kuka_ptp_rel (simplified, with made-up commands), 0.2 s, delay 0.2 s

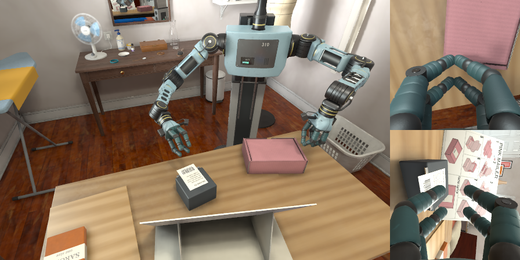R joints 26 46 -20 77 108 -41 -64, 647 -288 930, 72 62 -30, 23 20 95, 24, tips 19 -20 131, 19 20 131, -19 20 131, -19 -20 131. L joints 80 45 -79 83 90 -84 50, 551 198 932, 4 -20 -98, -98 -22 0, 0, tips 19 5 131, 19 -7 132, -19 -8 131, -19 5 131. Torso joints 678. Base. Camera 1308 -142 1520, -79 -12 -60, -14 99 -2

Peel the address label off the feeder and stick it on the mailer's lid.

R: PTP_REL {A1 -0.22, A2 0.14, A3 0.16, A4 0.21, A5 0.13, A6 0.01, A7 -0.04}
L: PTP_REL {A1 0.05, A2 0.10, A3 0.01, A4 0.34, A5 -0.04, A6 -0.03, A7 0.24}
L: SET_thumb({thumb_x 0.0, thumb_y 1.2, thumb_z -0.1})
SET_base({forward -1.2, left 0.5, turn_left -0.25})
